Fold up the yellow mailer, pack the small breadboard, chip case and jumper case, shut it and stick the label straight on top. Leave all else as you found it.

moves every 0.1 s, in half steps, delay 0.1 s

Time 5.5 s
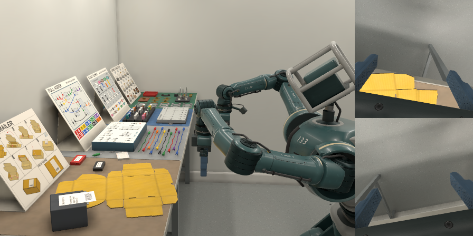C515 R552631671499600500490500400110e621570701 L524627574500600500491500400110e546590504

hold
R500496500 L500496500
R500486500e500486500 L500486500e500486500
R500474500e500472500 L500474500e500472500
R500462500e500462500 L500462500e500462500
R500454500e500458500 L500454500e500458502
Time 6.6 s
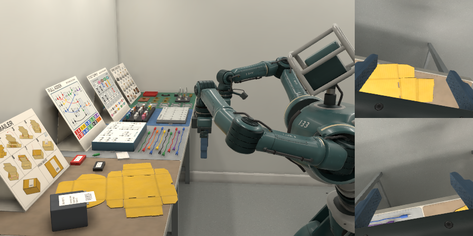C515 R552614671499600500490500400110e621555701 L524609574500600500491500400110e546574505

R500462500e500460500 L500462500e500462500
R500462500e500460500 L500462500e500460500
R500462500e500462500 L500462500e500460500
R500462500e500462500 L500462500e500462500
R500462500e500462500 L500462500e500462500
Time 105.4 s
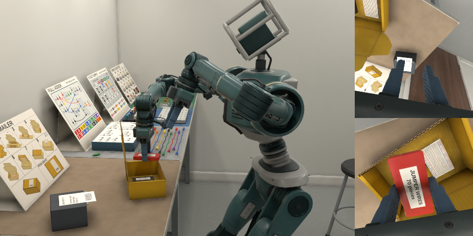C515 R470630612501600500486500401045e487573682 L493582555458591491519499402030e549549494

R494514448498466500500
R497504484
hold
hold
hold
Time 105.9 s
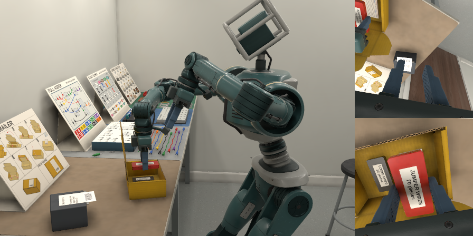C515 R469634598500600500519500402045e487575670 L493582555458591491519499402030e549549494

hold
R498536498
R498574498
R500586500
R500574500
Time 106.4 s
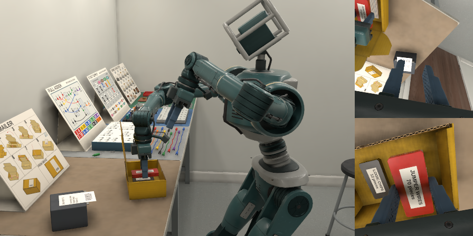C515 R468644597501600500518500402045e487579669 L493582555458591491519499402030e549549494

R500554500
R500534500500500500513
R500516500
hold
hold
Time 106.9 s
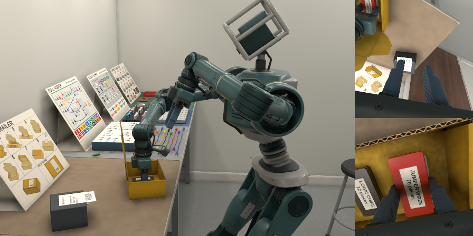C515 R468655597501600500518500402045e488585668 L493582555458591491519499402030e549549494

hold
hold
hold
hold
R500458500 L476504521509476494506
R500416500 L451510544520452490500
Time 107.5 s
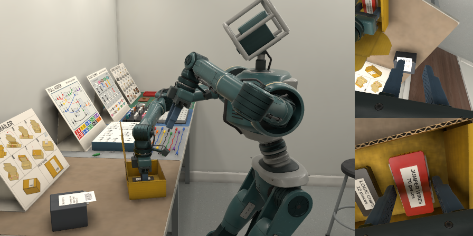C515 R468655597501600500518500402058e488585668 L493582555458591491519499402030e549549494

R498402500 L441512554524444487500
R498410509500500500460 L443512552524444487500
R495434548500500500460 L445512551522446488500
R489460592500502498460 L445512553522446488500e447492555
R486474607495512493464 L441510554524444489500
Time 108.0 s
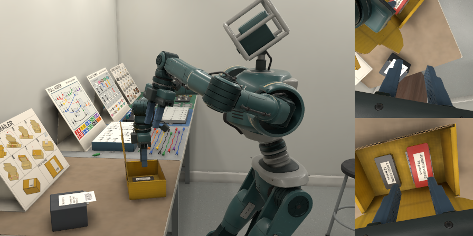C515 R468631604500600500518500402039e487574674 L477585569475597495568513428036e530546508

R487478600489526486500 L443510552524444489500
R487480590486540480500 L444512549524444487500
R484480585483550475500 L443510552524444489500
R481480583481554473500 L443510552522444490500
R477480582479554474500 L443510552522444490500
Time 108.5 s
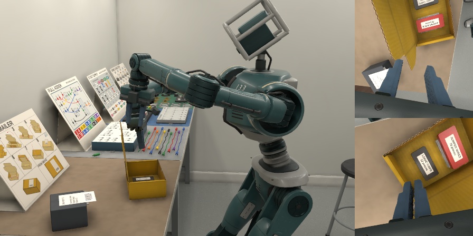C515 R464625631514598484483486402004e492574702 L461588584487599507596515477036e518548523

R472480579479554474500 L445512551524446489500
R466478576481554473500 L448510547522450490500
R459478571481554473500 L467506529513468493500
R451476564481554475500e522500530
R438478549481554473500e508498511 L500500500
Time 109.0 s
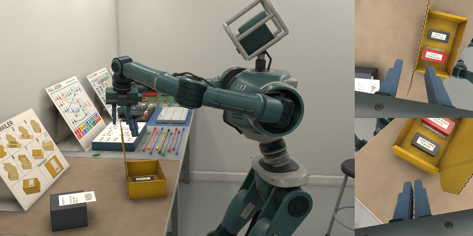C515 R454619652522587455433479428004e502577720 L449590595491598519598506519036e511551537

R428480526481552473500
R420486499481552475500 L500502498500500500500
R424490474479554476500 L500498500
R445502447479554476500
R467508433481550477500 L500500500
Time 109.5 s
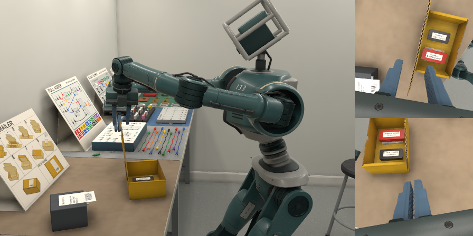C515 R435614653512570430404490474004e500578717 L450590595490598519598506519036e511551536

R487508454489532486500
hold
R500500498
hold
L500506502
L502536510503500493500
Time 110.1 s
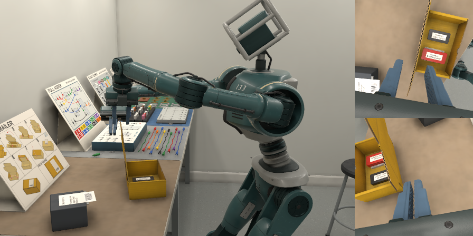C515 R432616645504564424400498493004e500581715 L450590595490598519598506519036e511551536

L503568518504500487500
L504580520503500485500
L503576518501500485500
L505556513502500489500
R503504493500498498500 L504534509501500494464
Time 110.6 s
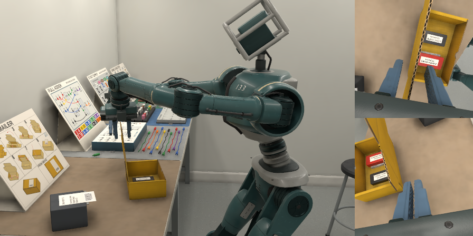C515 R432616645504565424400498493004e500581715 L450606599501598521598495519036e508560540

R515524460501492494500 L501516504
R525544430500488490500 L500506500
R518534446500490492500 L500508498
R511512484501496496507 L500512500
R527500511501494496500 L500508502
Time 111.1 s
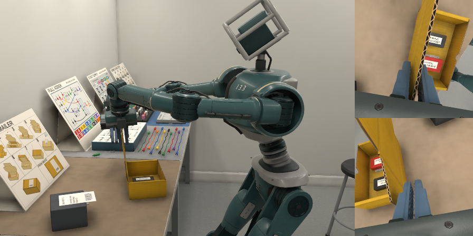C515 R436622636512564424401503487004e496585709 L451611600503598521598493519013e507563541

R547500520500490492519
R543502510
R532504496499496496520
R527506483
R523508473502498500507
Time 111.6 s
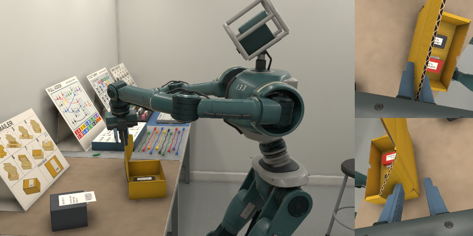C515 R444622637519564425402507482037e499585714 L451612601504598521598492517002e507563542

R518510466e497496496
R515508460500500500497
R510504457
R504502458500500500487
R498500460
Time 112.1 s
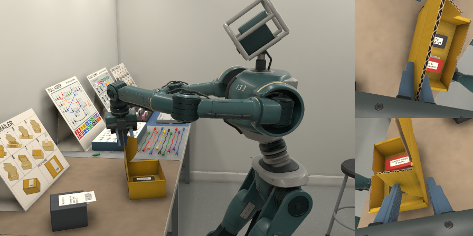C515 R449624629519564426402508481041e499585713 L451612600503598521598493518002e507563541

R493500465500500500486
R492500471
R490500480500502500485
hold
R493498497498500500490
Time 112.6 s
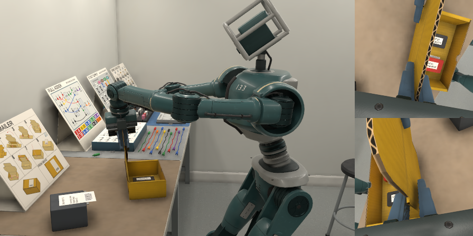C515 R448624620520564426402508481010e496585707 L450612600503598521598493519002e507563541

hold
L503504504502502498522
R496502499 L503498504
R496506501 L503490495500500500500
R500508502500502500500 L507484454
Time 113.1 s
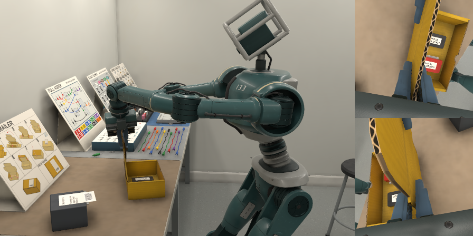C515 R447624620520564426402508480007e495586706 L451612600504598522598492519014e507563541

R500508502 L515486411
L518488393502500502500e536490412
L514490393505500505500
L492498404508498511500
L466514421514498518482
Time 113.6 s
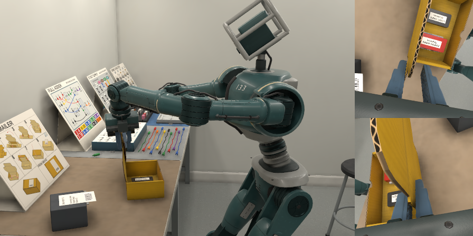C515 R447624620520563425402508481007e495586706 L454609581502597523598494519024e515561523

L457548468516498521500
L463572511514496520500
L479554520509498513500
L494518509
hold
